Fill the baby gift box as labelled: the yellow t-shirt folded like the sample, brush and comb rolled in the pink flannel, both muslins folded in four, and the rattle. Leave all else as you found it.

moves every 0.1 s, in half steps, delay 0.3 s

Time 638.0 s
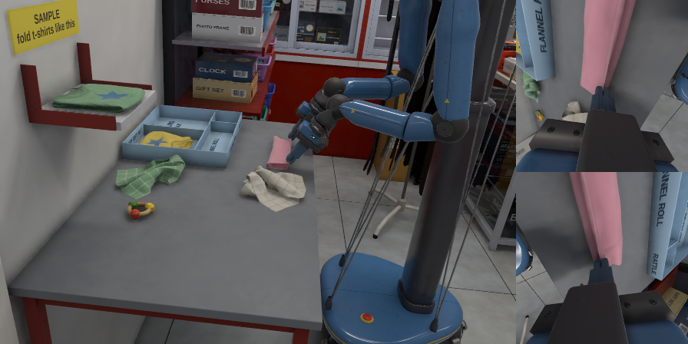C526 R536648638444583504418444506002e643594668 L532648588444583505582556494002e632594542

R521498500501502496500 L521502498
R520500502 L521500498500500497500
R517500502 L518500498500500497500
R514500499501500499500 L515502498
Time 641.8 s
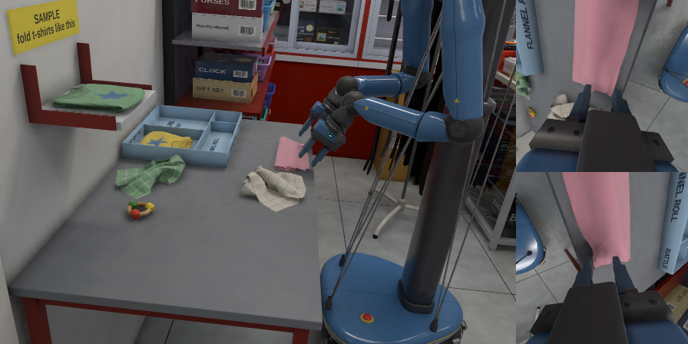C526 R549646637450586504414449507040e648592674 L546646588449586504586551493040e638591535

R503488497 L503488503
hold
R500498500 L500498500
hold
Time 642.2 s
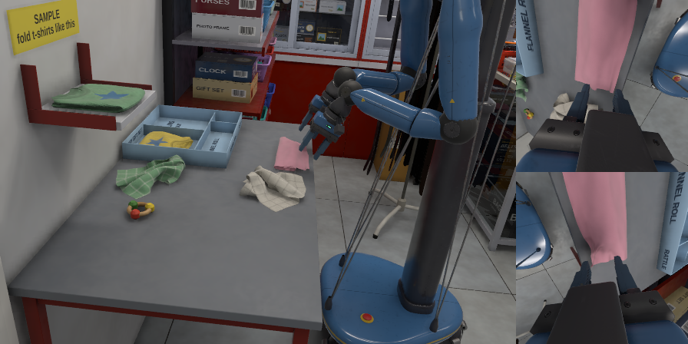C526 R549641636456590504411456507045e646593672 L546641589456590503589544493045e635593538

L500500500
hold
R497500500 L499502499
hold
hold
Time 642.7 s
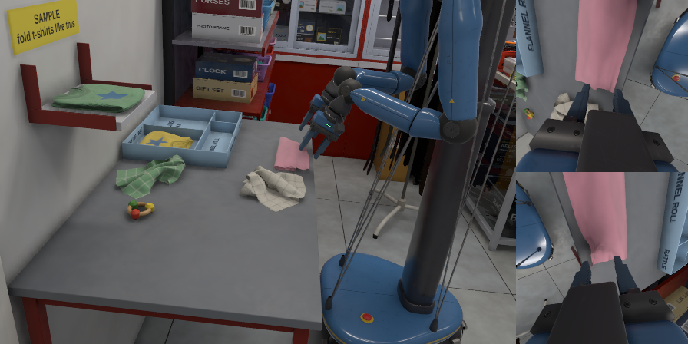C526 R549641636456590504411456507045e645593672 L546641589456590503589544493045e635593538

hold
R491498495497498494508 L489498506501500496508
R480496490495498490516 L476498511504502490516
R472496486495498487500 L468496514505502486500
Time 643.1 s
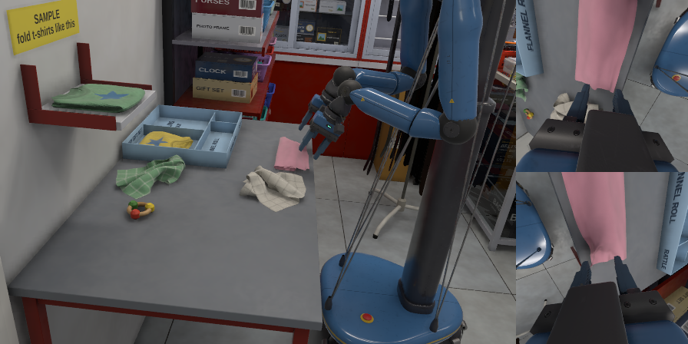C526 R549641636456590504411456507045e645593672 L546641589456590503589544493045e635593538

R469496483494498486523 L465496517505502486523
R468494482492498485500 L464496519505502486500
R469494483492498485508 L465496517503502484519
R474496484494498486500 L470496516503502484500
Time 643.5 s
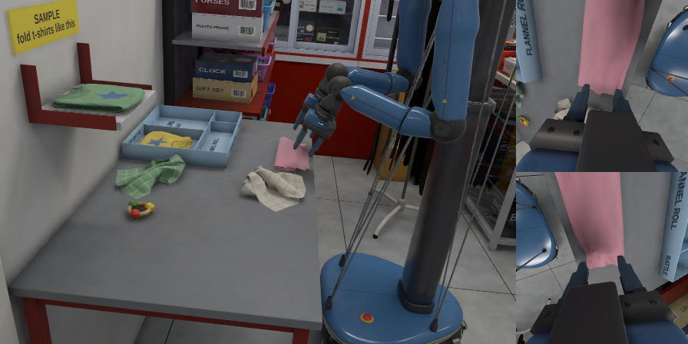C526 R544640633464593499407464507068e637595666 L540640592465593507593536493057e628595545

R478498488495498487500 L477498514504502487500
R484504491497500489500 L484504512502500489500
R488512492497500489500 L488512508501500487500
R491520495499500489500 L490520508499500489500
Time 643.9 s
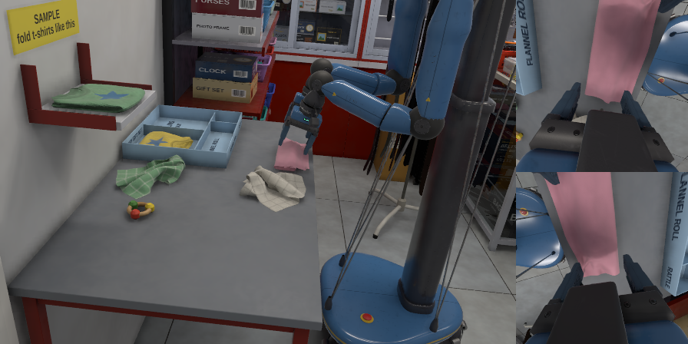C526 R538640630473596494404474507076e629596662 L534640595475596510596526493076e619596551

R491526495501500490500 L492526506500500492500
R494526495500500492500 L496528504500500492500
R497526497500500494500 L494526503500500494500
R497522500 L496522502
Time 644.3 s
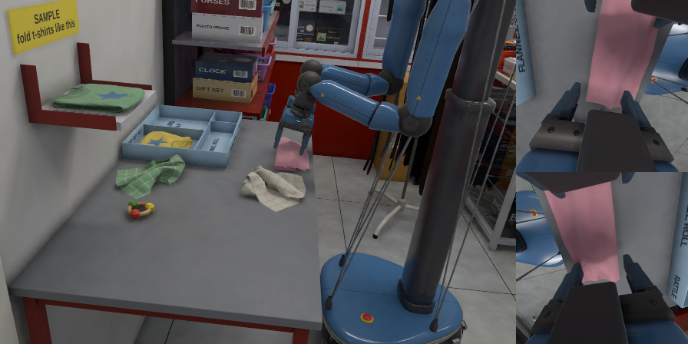C526 R535643628482598493402482508076e622596659 L531644597483598510598518493076e612596555

R497518500 L499518501
R500516500 L500514500
R500516500 L499512499
R500514500 L499512499
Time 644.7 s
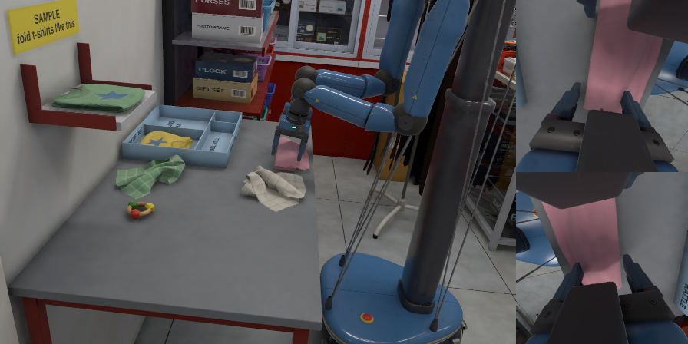C526 R534649628485599493401486508076e619596658 L530649598487599510599514493076e609596556

R499510501 L499508501
L500504500
R500500500
hold
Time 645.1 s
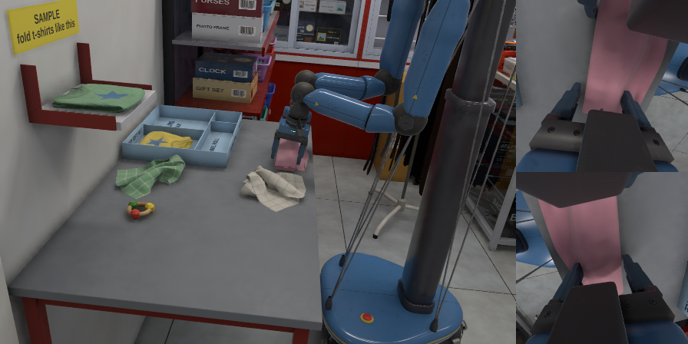C526 R534652628485599493401486508076e619596658 L530652598486599510599514493076e609596556

hold
hold
hold
hold
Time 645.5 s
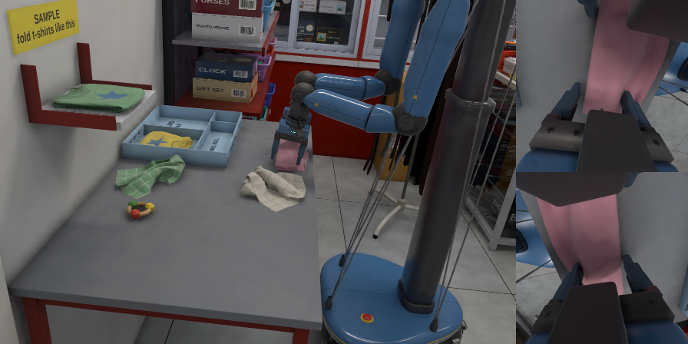C526 R534652628485599493401486508076e619596658 L530652598486599510599514493076e609596556

R500500500
R500500500500500500496 L500500500500500500496
hold
R501500499500500500496 L500500500500500500496
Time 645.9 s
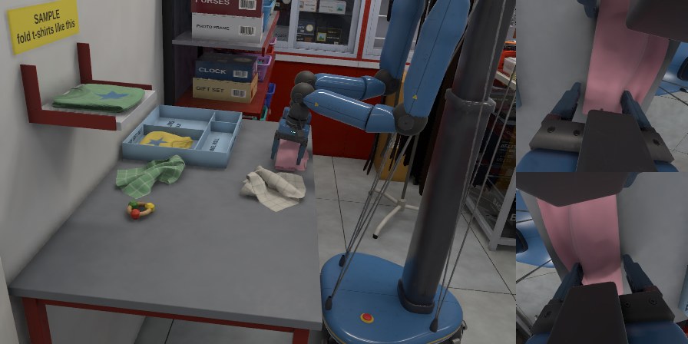C526 R534652628485599493401486508076e619596658 L530652598486599510599514493076e609596556

hold
R500500500500500500496 L501500501500500500496
R500500500500500500496
R500500500500500500496 L500500500500500500496
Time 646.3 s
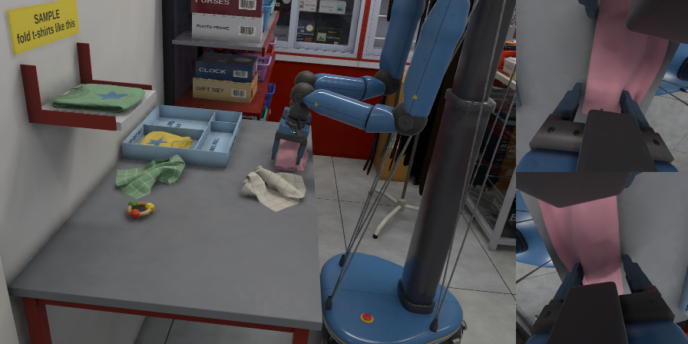C526 R534652627485599493401486508072e619596658 L530652598487599510599514493072e609596556

R500500500500500500496
L500500500500500500496
hold
R500498500500500500496 L500500500500500500496
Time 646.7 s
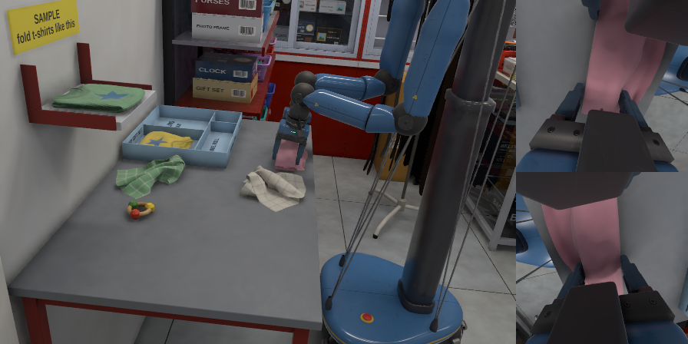C526 R534652627485599493401486508064e619596658 L530653598487599510599514493068e609596556

R501500501
R501500501500500500496 L500500500500500500496
hold
R501500499500500500496 L500498500500500500496
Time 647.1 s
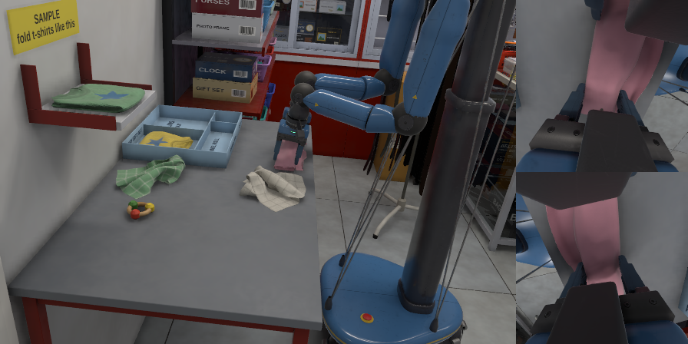C526 R534652628485599493401486508060e618596658 L530653598487599510599514493060e609596556

hold
R500500500 L500500500
hold
hold
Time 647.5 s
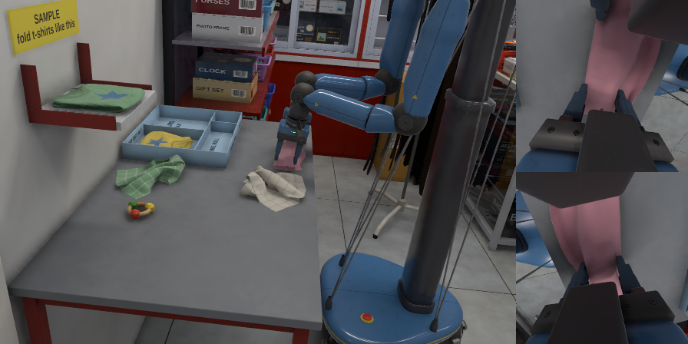C526 R535653627485599492401486508052e619596658 L530652598487599510599514493052e609596556

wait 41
R500500500500500500496 L500500500500500500496
L503500500
R501500499500500500496 L503500500500500500496
hold
R501500501500500500496
L500500500500500500496
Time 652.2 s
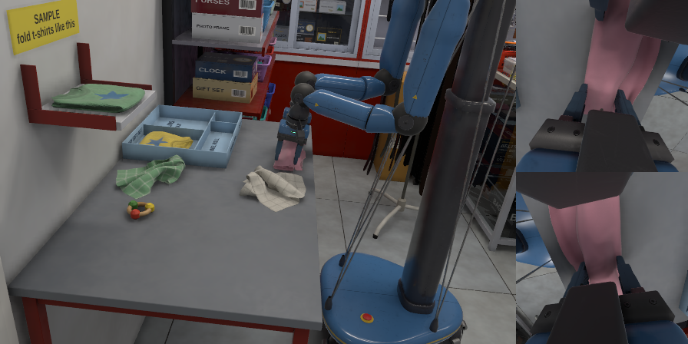C526 R534653628485599492401486508052e619596658 L530653598487599510599514493052e609596556

R500498500500500500496
L500498500500500500496
R500500500500500500497
L500500500
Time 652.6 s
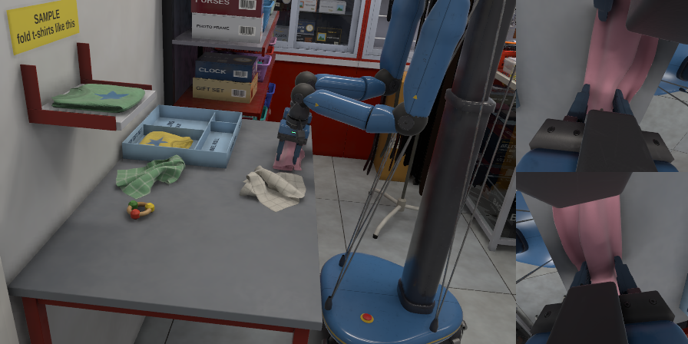C526 R535653628485599492401486508041e619596658 L530653598487599510599514493044e609596556

hold
hold
hold
hold
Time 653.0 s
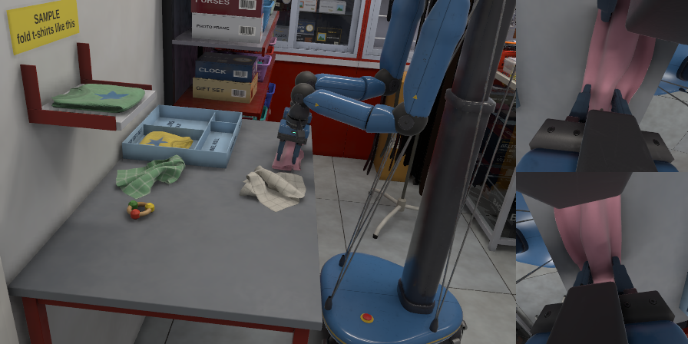C526 R535653628485599492401486508039e619596658 L530653598487599510599514493040e609596556

hold
hold
hold
hold
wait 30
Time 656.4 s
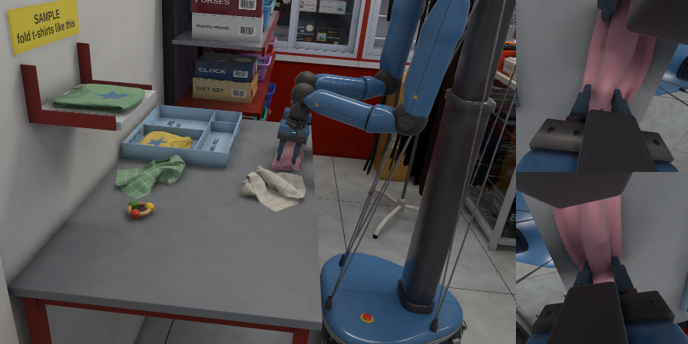C526 R535653628485599492401486508038e619596658 L530653598487599510599514493040e609596556

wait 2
R500500500500500500496 L500500500500500500496
hold
R500500500500500500496 L500500500500500500496
R500500500500500500496 L500500500500500500496
hold
L500500500500500500496
R503500500
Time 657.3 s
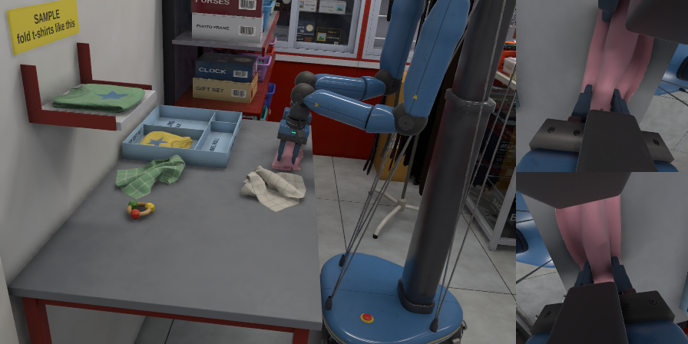C526 R535653628485599492401486508036e619596658 L530653598487599510599514493033e609596556

L500498500499500501496
hold
L500500500501500501496
hold
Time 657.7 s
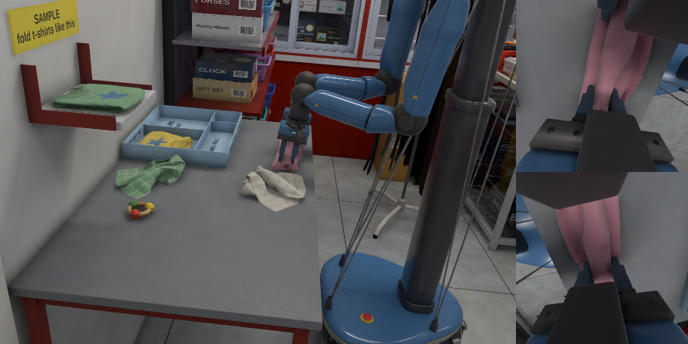C526 R535653628485599493401485509036e619596658 L530653598487599509599514492026e609596556

L500500500500500500496
hold
L497500500500498500496
L497500500500498500505
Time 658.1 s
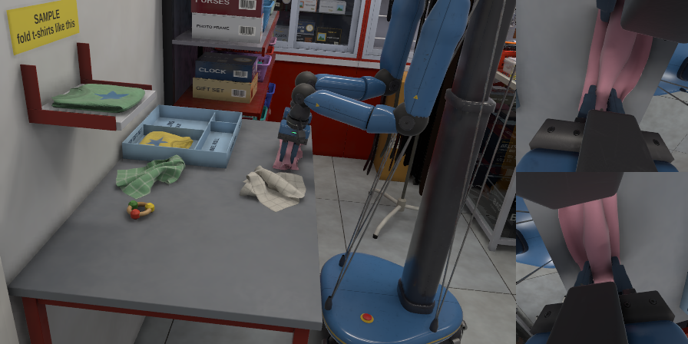C526 R535653628485599492401485509036e619596658 L530653598487599510599514492023e610596556

hold
R503500500500498500505
hold
hold
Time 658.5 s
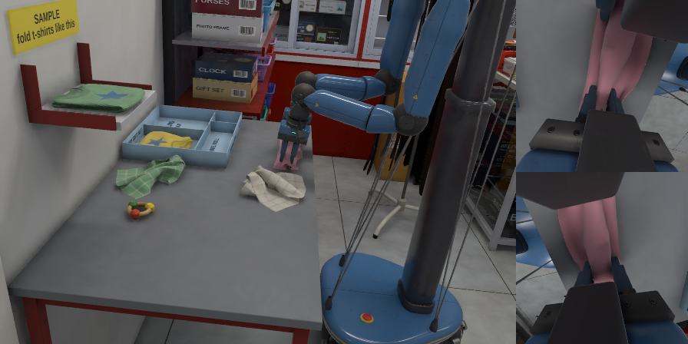C526 R534653628485599493401485508036e619596658 L530653598487599510599514492023e609596556

hold
hold
hold
L500500500
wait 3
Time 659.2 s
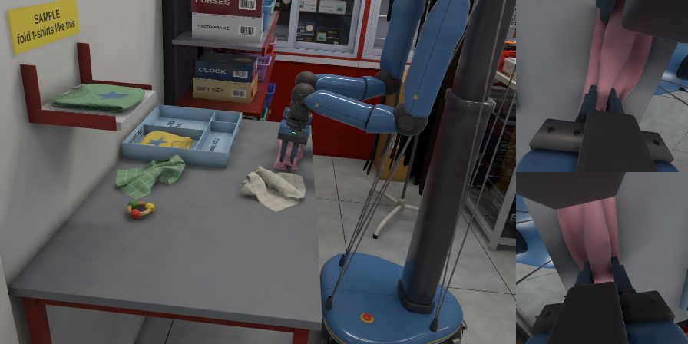C526 R534653628484598493401485508036e619596658 L530653598487599510599514492022e609596556

hold
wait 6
R503496500 L497494500
R503490500 L497488500
R501486499 L497484500
